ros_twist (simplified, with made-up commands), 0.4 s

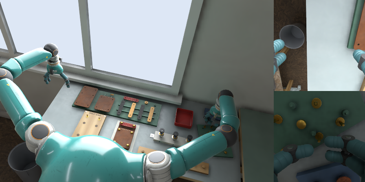R 593 -503 31, -1 -1 -100, 34 94 -1, 15, tips 0 -17 129, 12 15 131, -12 15 130. L 553 416 132, 0 1 -100, -1 -100 -1, 107, tips 0 63 146, 12 -62 146, -12 -62 146. Base. Camera -372 -207 1158, 69 12 -71, 23 -97 7

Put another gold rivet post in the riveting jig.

right_twist: {linear: {x: -0.006, y: 0.001, z: -0.048}, angular: {x: 0.00, y: 0.00, z: 0.00}}
right_gripper: {position: 0.015}
right_thumb: {thumb_x: 0.000, thumb_y: 0.000, thumb_z: 0.000}
right_index: {index_x: 0.000, index_y: 0.000, index_z: 0.000}
right_middle: {middle_x: 0.000, middle_y: 0.000, middle_z: 0.000}
left_twist: {linear: {x: 0.000, y: 0.000, z: 0.000}, angular: {x: 0.00, y: 0.00, z: 0.00}}
left_gripper: {position: 0.108}
left_thumb: {thumb_x: 0.000, thumb_y: 0.000, thumb_z: 0.000}
left_index: {index_x: 0.000, index_y: 0.000, index_z: 0.000}
left_middle: {middle_x: 0.000, middle_y: 0.000, middle_z: 0.000}
cmd_vel: {linear: {x: 0.000, y: 0.000}, angular: {z: 0.000}}
